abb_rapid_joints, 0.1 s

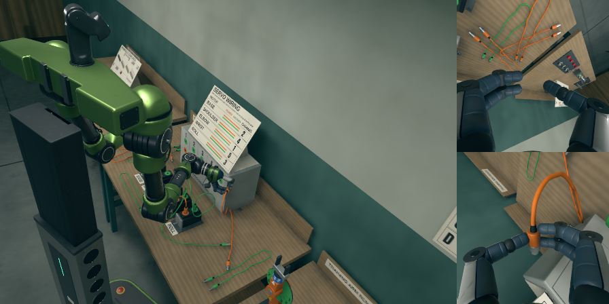R joints -21 4 88 -87 -94 -83, 535 -272 244, 30 -67 -68, -11 68 -73, 11, tips 0 -13 126, 12 15 130, -12 15 130. L joints 6 13 104 -62 -97 -88, 572 421 344, 33 41 -85, -37 88 29, 30, tips 0 24 129, 12 -23 131, -12 -23 131. Torso joints 824. Base. Camera -517 -889 1359, 69 43 -59, 59 -80 11
T_ROB_R: MoveAbsJ [-21.2,3.7,87.6,-87.2,-93.7,-83.5], vmax, fine, tool0;
T_ROB_R: g_MoveTo 10.7;
T_ROB_R: Set_thumb [0.0,-12.6,126.1];
T_ROB_R: Set_index [11.5,15.0,130.4];
T_ROB_R: Set_middle [-11.5,15.3,130.2];
T_ROB_L: MoveAbsJ [5.8,13.3,104.2,-62.4,-96.9,-87.5], vmax, fine, tool0;
T_ROB_L: g_MoveTo 29.6;
T_ROB_L: Set_thumb [0.0,23.9,129.3];
T_ROB_L: Set_index [11.5,-22.6,130.5];
T_ROB_L: Set_middle [-11.5,-23.2,130.8];
Set_torso [824.0];
Set_base [0.0,0.0,0.0];

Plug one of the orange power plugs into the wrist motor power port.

T_ROB_R: MoveAbsJ [-29.0,0.4,90.1,-93.5,-89.3,-95.5], vmax, fine, tool0;
T_ROB_R: g_MoveTo 0.0;
T_ROB_R: Set_thumb [0.0,3.8,115.3];
T_ROB_R: Set_index [11.5,-1.1,120.4];
T_ROB_R: Set_middle [-11.5,-0.7,121.3];
T_ROB_L: g_MoveTo 30.0;
T_ROB_L: Set_thumb [0.0,23.8,129.3];
T_ROB_L: Set_index [11.5,-22.8,130.6];
T_ROB_L: Set_middle [-11.5,-23.3,130.9];
